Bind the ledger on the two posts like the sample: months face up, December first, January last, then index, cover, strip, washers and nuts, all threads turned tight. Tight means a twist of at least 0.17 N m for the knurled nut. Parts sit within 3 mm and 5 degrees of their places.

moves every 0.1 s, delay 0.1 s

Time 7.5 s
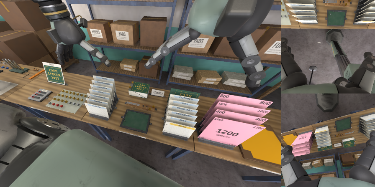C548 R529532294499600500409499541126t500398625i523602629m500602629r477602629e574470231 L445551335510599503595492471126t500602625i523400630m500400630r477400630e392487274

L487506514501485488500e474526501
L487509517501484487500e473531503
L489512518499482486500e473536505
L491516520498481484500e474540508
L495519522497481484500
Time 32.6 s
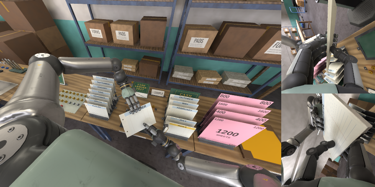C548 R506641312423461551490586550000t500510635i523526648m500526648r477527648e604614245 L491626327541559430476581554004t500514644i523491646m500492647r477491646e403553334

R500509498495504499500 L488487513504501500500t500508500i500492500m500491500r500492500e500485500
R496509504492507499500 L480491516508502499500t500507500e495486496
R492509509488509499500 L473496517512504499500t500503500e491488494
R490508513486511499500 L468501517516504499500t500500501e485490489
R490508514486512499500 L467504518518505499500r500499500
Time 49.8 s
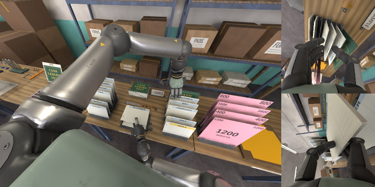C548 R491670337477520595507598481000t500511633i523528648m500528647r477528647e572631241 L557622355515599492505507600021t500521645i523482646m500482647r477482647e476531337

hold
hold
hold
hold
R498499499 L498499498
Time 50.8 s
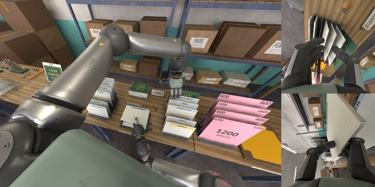C548 R490670337477520595507598482000t500510633i523528648m500528647r477528647e572631242 L556622355515598492505507600021t500521645i523482646m500482647r477482647e475531338

R499501499501500500500 L507501500503501500500
R499503500502500500500 L515502503506503501500
R500503500502501501500 L527504507510505501500
R501503499 L537506510513506501500
L541508511515506502500
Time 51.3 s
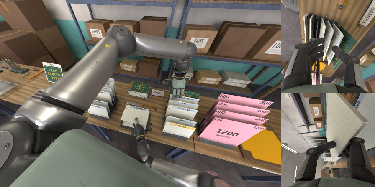C548 R491671337477518596507598483000t500511633i523528648m500528647r477528647e571632241 L563623357514599499510499600021t500521645i523482646m500482647r477482647e483531334

L540508511516507502500
L531508508513506501500
L522509506509504500500
L511506504505502500500
R498500500 L503503502503501500500
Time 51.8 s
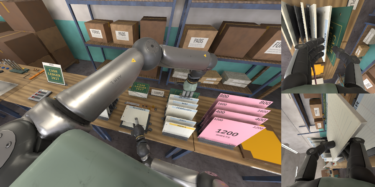C548 R490672337478518596506598483000t500510633i523528648m500528647r477528647e569632241 L580628363513597521520477595021t500521645i523482646m500482647r477482647e503537323

hold
L499500499
hold
hold
L499505497
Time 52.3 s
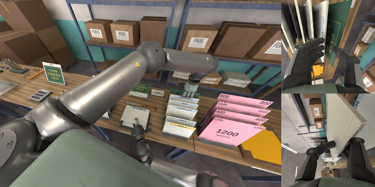C548 R490672337478518596506598483000t500511633i523528648m500528647r477528647e569632241 L582629364513596523521475594021t500521645i523482646m500482647r477482647e505538321

R499500499 L500511497
R499502499 L500517496
R499503499500499500500 L500519495
R499503499 L499520495e502519501
R499503500 L498517496
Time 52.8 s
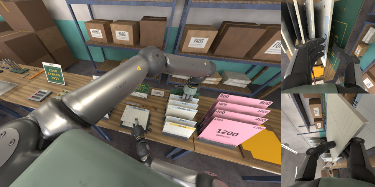C548 R490673337477518596506598483000t500510633i523528648m500528647r477528647e569632241 L583636363513597523521475594021t500521645i523482646m500482647r477482647e506542321

R499504499 L498511497
R499503499 L499505498
Li500498501
Li500496502
R500500500500500500500 Lm500498500
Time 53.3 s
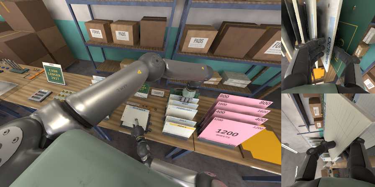C548 R490675337477518596506598483000t500511633i523528648m500528647r477527647e569632241 L583641362513597523521475594019t500521645i523485645m500484646r477482647e507547321

Li500495502m500497500
Lt500498500i500497502m500501500r500502500
R500497499 Lt500495500i500502501m500504500r500505500
R500495499
R500493500 Lt500495500i500503501m500504501r500505500
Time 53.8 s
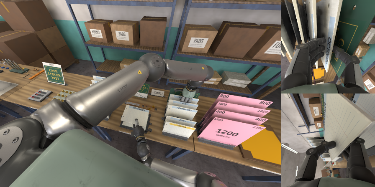C548 R490675337477518596506598483000t500512633i523528648m500528647r477528647e569632241 L583641362512597523521475595017t500519645i523486646m500484646r477483647e507547321

R500492500 Lt500495500i500503501m500504501r500505500
Lt500495500i500503501m500504500r500505500
Lt500495500i500498501m500505500r500505500
R500501499 L498499499t500501500i500498500m500506500r500505500
R500503500 Lt500495498i500502499m500502499r500502499
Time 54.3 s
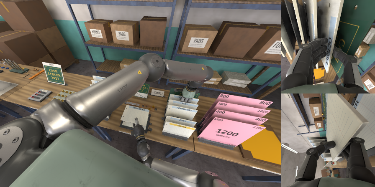C548 R490672337477518596506598483000t500510633i523528648m500528647r477528647e570632241 L583642362513597523521475594006t500514645i523491647m500490647r477490647e507547321

R499504500 Lt500485493i500508497m500507496r500507496
R499505499 Lt500475487i500512495m500511494r500511494
R499504499 Lt500474486i500513495m500513494r500513494
hold
R499500499
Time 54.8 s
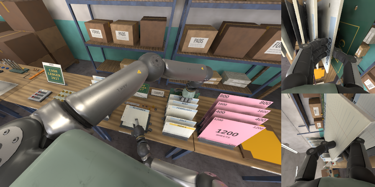C548 R490675337477518596506598483000t500511633i523528648m500528647r477528647e569632241 L582642362513597522521475595003t500512645i523492646m500491646r477491646e506547321

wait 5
L499499500
hold
hold
hold
R499497499
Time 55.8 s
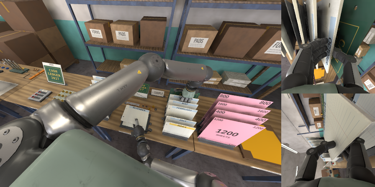C548 R490675337477518596506598483000t500511633i523528648m500528647r477527647e568632241 L582642362513597522521475595003t500512645i523492646m500491646r477491646e506547321

R499495499
R500493500
R500492500
hold
hold
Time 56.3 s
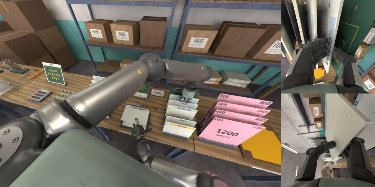C548 R490672337477518596506598483000t500511633i523528648m500528647r477528647e570632241 L582642362513597522521475595003t500512645i523492646m500491646r477491646e506547321

R499501499
R499503499
R499505499
R499505499
R499503499
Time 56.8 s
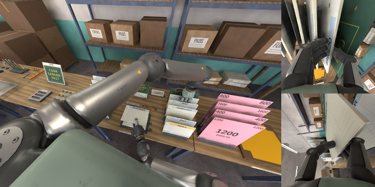C548 R490674337477518596506598483000t500510633i523528648m500528647r477527647e569632241 L582642362513597522521475595003t500512645i523492646m500491646r477491646e507547321

R500502499
hold
hold
hold
R499503499
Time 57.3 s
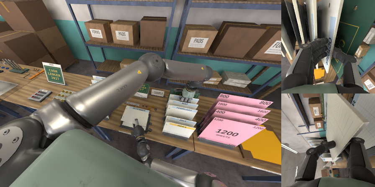C548 R490675337477518596506598483000t500511633i523528648m500528647r477528647e568633241 L582642362513597522521475595003t500512645i523492646m500491646r477491646e507547321

R499508499
R499513499499500499500
R499518499
R500520499498500499500
R499519498
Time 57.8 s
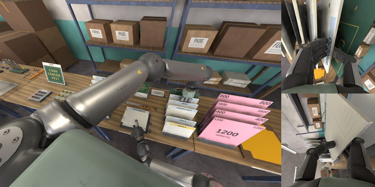C548 R490682337477519595507598482000t500510633i523528648m500528647r477527647e565633240 L582642362513597522521475595003t500512645i523492646m500491646r477491646e507547321

R499514499
R499510499499500500500
R499505499
hold
hold
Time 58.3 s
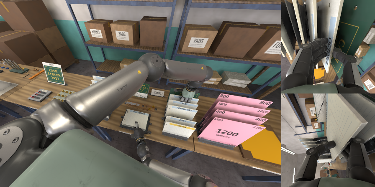C548 R490688337477521595507598480000t500511633i523528648m500528647r477528647e562634239 L582642362513597522521475595003t500512645i523492646m500491646r477491646e507547321

hold
R500500499t500501499i500498500m500498500r500498500 L499494500
Rt500499500i500499500m500499500r500499500 L499489500499500500500
R499500499i500501500m500501500r500501500 L499480499498500500500
R499500499 L498471496498500500500
R499500496t500500499i500501500m500501500r500501500 L493463494499500500500
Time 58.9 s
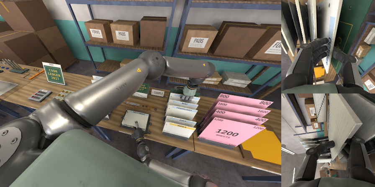C548 R490689337477521595507598480003t500509634i523530648m500529647r477528647e562634239 L582636362512597520521478595002t500511645i523492646m500491646r477491646e506545321

R499500491t500499500m500501500r500501500 L488459493499500500500
R498500482t500485507i500502498m500504499r500504499e503502496 L481456495t500477487i500513494m500514494
R497499474t500473509i500505498m500509499r500507499 L475457498501500500500
R497499468t500467509i500509497m500513498r500510499 L472460501
R497500466t500475506i500509498m500509499r500507500 L473465502501500500500t500480489i500514493m500515492r500514493
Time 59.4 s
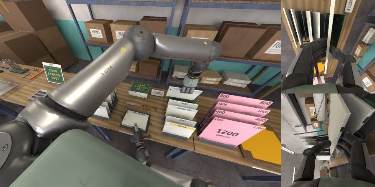C548 R489689329477521595507598480022t500494640i523532647m500533647r477533647e563635236 L574614361513597520521478595000t500509643i523491646m500491647r477491647e496529326

R497500472t500483504i500507498m500505500r500503500 L481477502501500500500
R498499481t500493500i500501500m500499500r500499500 L490487501501500500500
R499499489t500497499i500497501m500497501r500498500 L496494500
Ri500495501m500496500r500497500
R500500499i500495501m500496500r500497500
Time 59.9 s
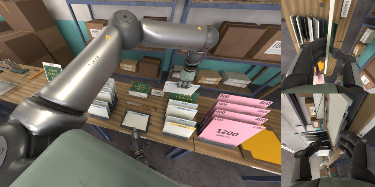C548 R488689318477521595507598480048t500473645i523537646m500539646r477537647e565636230 L567605362513597521521476595000t500509643i523491646m500491646r477491647e487522330

Ri500496500m500496500r500496500 Lt500481490i500515493
Ri500496500m500496500 L499499498
R499499499m500496500r500496500
Ri500497500m500497500
Ri500497500m500497500r500497500 L500499497
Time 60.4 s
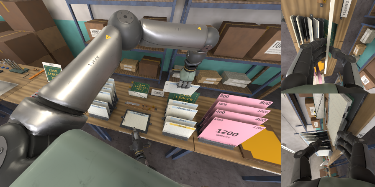C548 R488689318477521595507598480043t500473645i523532646m500533646r477532647e565637230 L567606362513597521521476595000t500509643i523491646m500491646r477491647e487522329

Ri500496500m500497500r500497500
Rm500497500r500496500
Ri500497500m500496500r500496500 L499499499t500482491r500515493
Ri500497500
R501498498501500500500m500496500r500497500 L496499498499499500500
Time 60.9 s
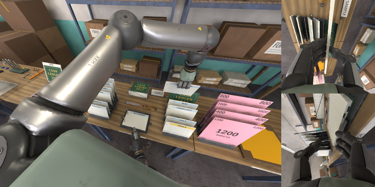C548 R488689318477521595507598480039t500473645i523528646m500529646r477528647e565637230 L567606362513597521521477595000t500509643i523491646m500491646r477491647e487522329

R503496497503498500500 L491499495497498500500
R505492495505495500500r500499500 L482500491493496499500e483499508
R509488494508492500500 L472501488488495498500e473495511
R511485492511490501500 L465501486485493498500e466496513
R512483491512490501500 L461501485483492498500e462502515
